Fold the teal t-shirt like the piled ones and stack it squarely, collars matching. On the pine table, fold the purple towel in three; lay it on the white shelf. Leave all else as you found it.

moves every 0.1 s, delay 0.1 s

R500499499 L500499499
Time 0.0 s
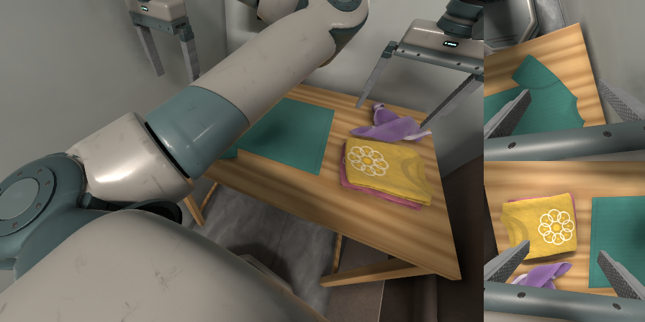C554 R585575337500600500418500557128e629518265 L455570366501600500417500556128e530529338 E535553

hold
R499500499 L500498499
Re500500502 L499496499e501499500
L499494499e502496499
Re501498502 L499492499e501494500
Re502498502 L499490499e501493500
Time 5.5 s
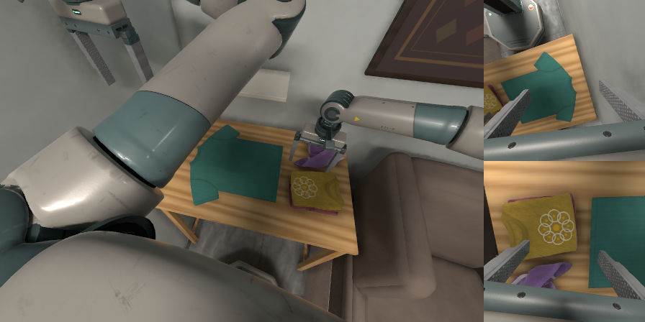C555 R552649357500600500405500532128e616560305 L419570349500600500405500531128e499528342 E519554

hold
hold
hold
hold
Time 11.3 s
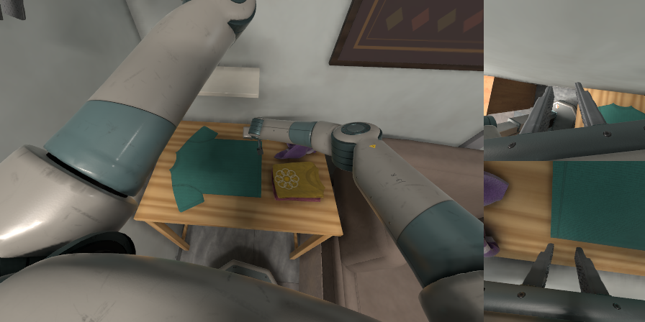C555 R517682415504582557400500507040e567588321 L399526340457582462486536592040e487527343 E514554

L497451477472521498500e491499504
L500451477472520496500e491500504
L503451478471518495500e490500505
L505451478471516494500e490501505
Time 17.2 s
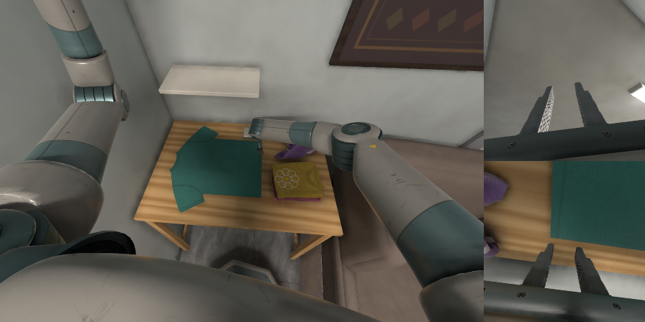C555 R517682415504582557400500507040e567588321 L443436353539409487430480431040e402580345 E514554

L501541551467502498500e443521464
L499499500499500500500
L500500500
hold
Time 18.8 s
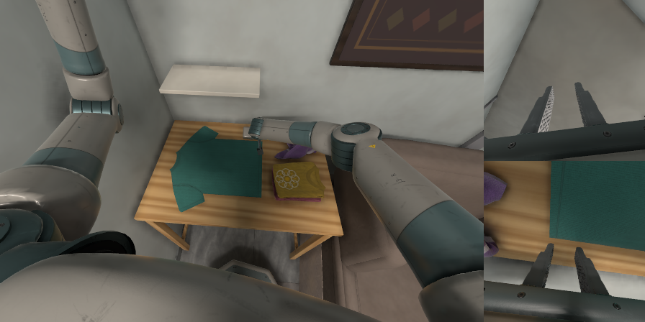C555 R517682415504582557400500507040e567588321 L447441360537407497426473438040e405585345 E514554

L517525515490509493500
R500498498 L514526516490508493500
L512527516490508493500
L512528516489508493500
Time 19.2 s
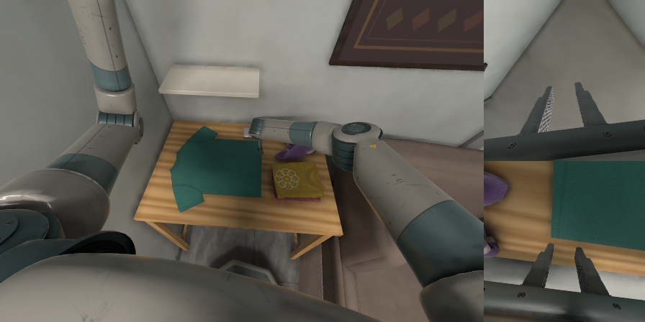C555 R517682415504582557400500507040e567588321 L453451367528404506417473451040e417597344 E514554

L512529516489508494500
L512529516489507494500
L511529516489507494500
L510530516489507494500
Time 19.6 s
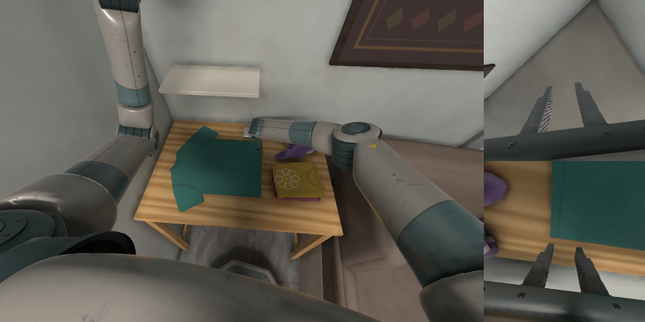C555 R517682415504582557400500507040e567588321 L456461373522404516411474462040e425607340 E514554

L509532517489506494500
L508533517488505494500
L507533517488505494500
L507534517488505494500
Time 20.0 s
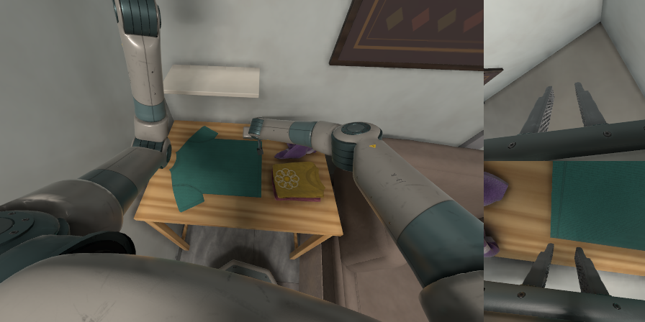C555 R517682415504582557400500507040e567588321 L459472379516405527407476472040e431616335 E514554

L506535517488505495500
L506536517488504495500
L504537518488503496500
L504539519487503496500
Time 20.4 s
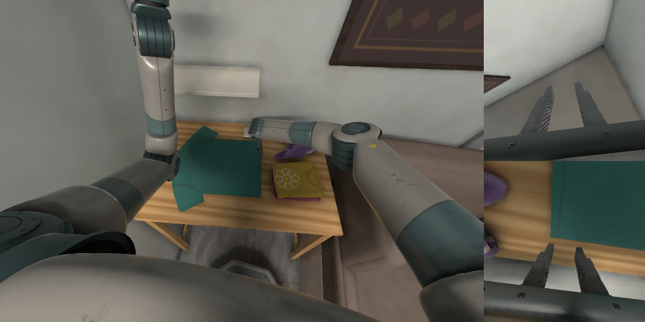C555 R517682415504582557400500507040e567588321 L461485386512409540404478480040e436625329 E514554

L503540519487503497500
L503542519487502497500
L502543518487502498500
L502535514489501498500
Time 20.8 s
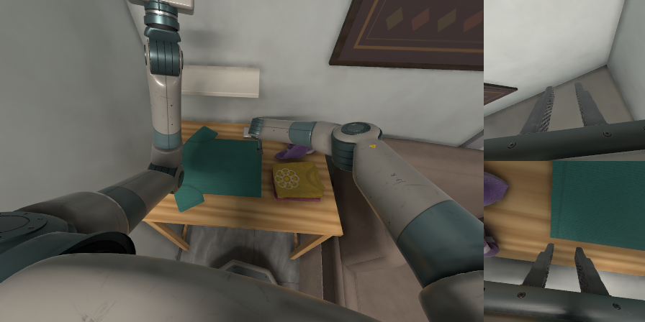C555 R517682415504582557400500507040e567588321 L461497392511415551403479486040e437630324 E514554

L501521508
hold
hold
hold
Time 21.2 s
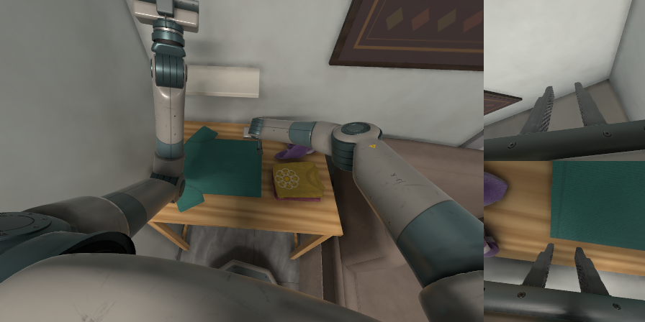C555 R517682415504582557400500507040e567588321 L461506396510420559403480488040e438634319 E514554

hold
L501516502496501500500
L501533506491501499500
L500548509487501499500e494520474
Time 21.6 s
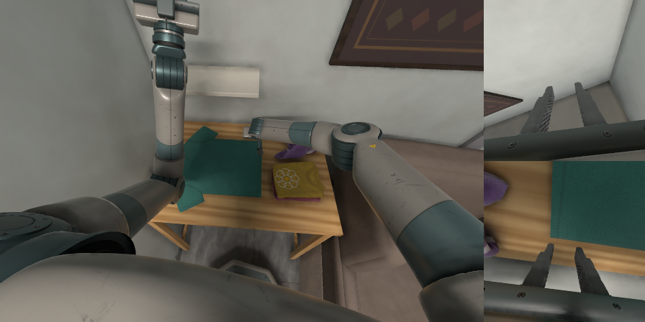C555 R517682415504582557400500507040e567588321 L461511398510422562403480490040e437636316 E514554

L499553509486501498500e494521471
L499556508486501498500
L498558506486500499500
L498559505486500499500
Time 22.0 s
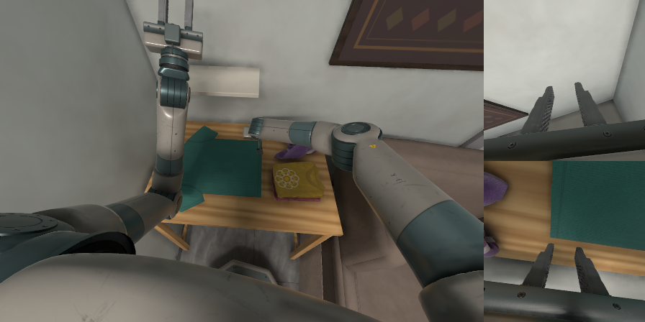C555 R517682415504582557400500507040e567588321 L461527401509432572402481494040e435642309 E514554

L497561503485500499500
L496561501485500499500
L496562499485500499500
L495562497485500499500
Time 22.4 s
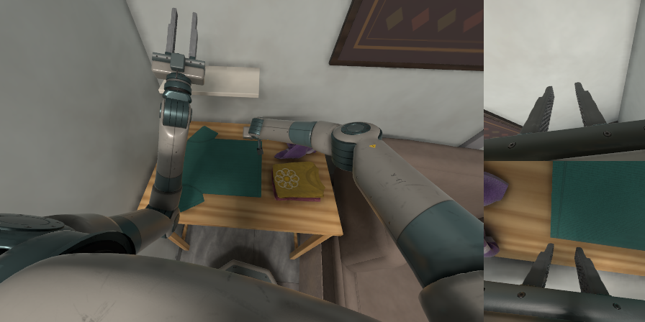C555 R517682415504582557400500507040e567588321 L459548402508445583402481497040e433649296 E514554

L495563496485500499500
L494562494486500500500
L494561493486499500500
L493559491486499500500
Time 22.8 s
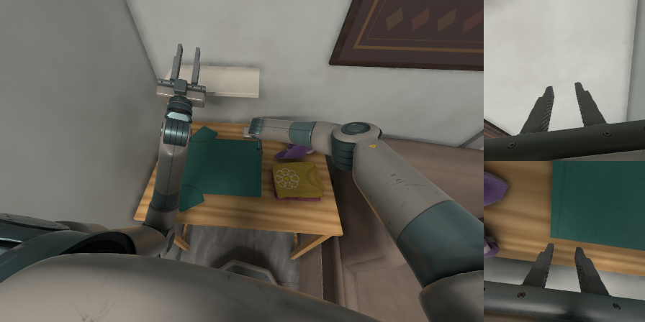C555 R517682416504582557400500507040e567588321 L457572401508461592402481501040e430655280 E514554

L493558490486499499500
L492556489486499499500e490506467
L493554488487499499500
L493552488487499500500
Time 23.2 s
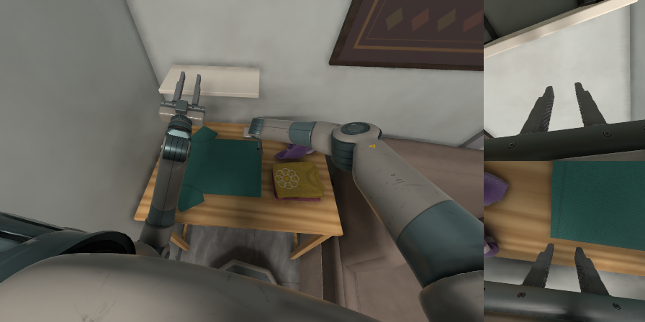C555 R517682416504582557400500507040e567588321 L454591398507476597402483502040e428657268 E514554

L493550487487499500500
L493547488488499499500
L493544488488499499500
L494540489489499499500
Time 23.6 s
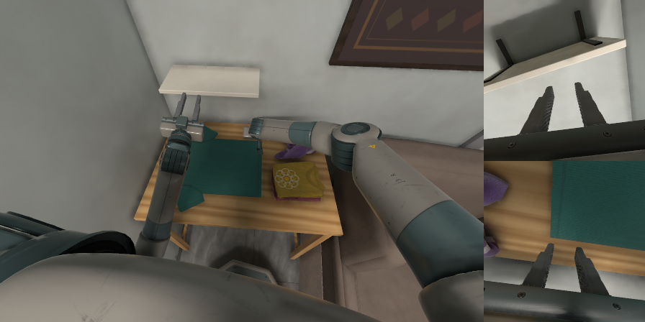C555 R517682416504582557400500507040e567588321 L452607395505490599401484504040e426658258 E514554

L494537489489500499500
L495533491490500499500
L495529492491500499500
L496525495491499499500
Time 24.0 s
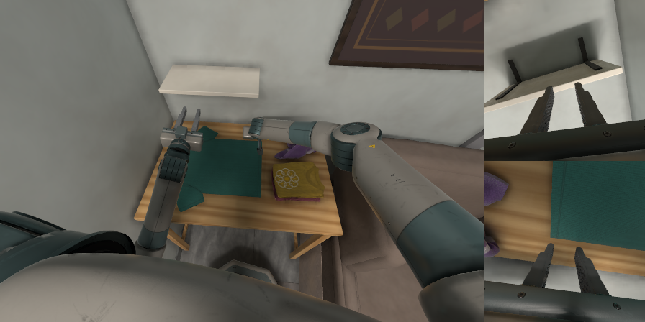C555 R517682416504582557400500507040e567588322 L450619392505502600401486505040e423658253 E514554

L497522496492499499500
L498519499492499499500
L499518501492500499500
L499519503492500499500
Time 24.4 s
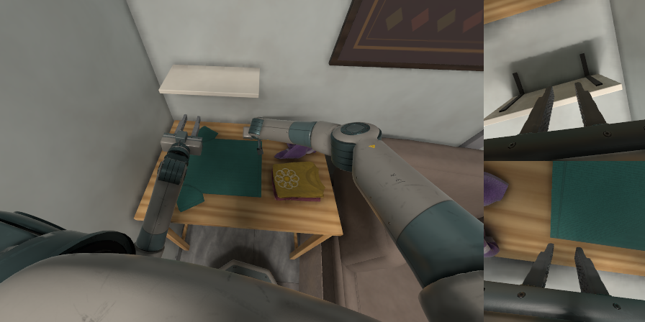C555 R517682416504582557400500507040e567588321 L449627392504511599401488506040e422658252 E514554

L499521504491500498500
L499523505491499498500
L499525506490499498500
L499527507490499499500e495498514
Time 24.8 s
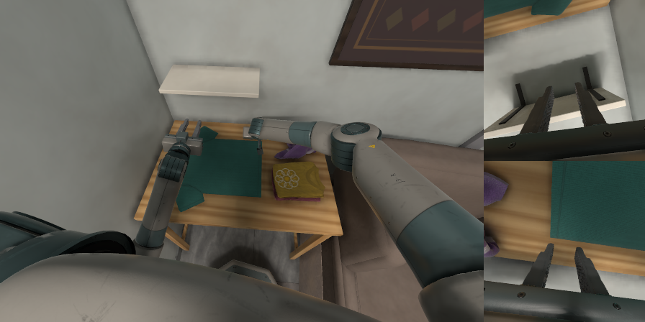C555 R517682416504582557400500507040e567588321 L448635394504521598401490506040e421658255 E514554

L500527508489500499500e494498516
L500528509489500499500e495498518
L500528509489500499500
L500529509488499499500
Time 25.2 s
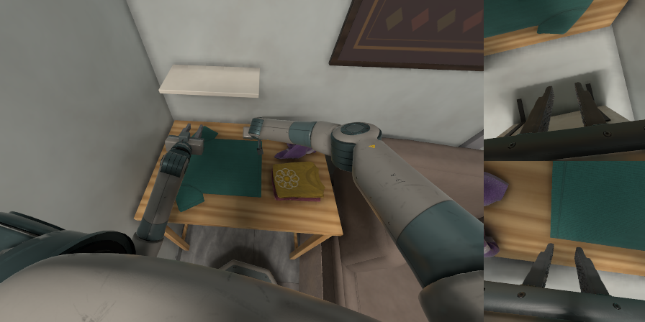C555 R517682416504582557400500507040e567588321 L448643397504532595401492507040e420657258 E514554

L500528510488499499500
L501528509488499499500
L501527508488500499500
L501525507488500498500
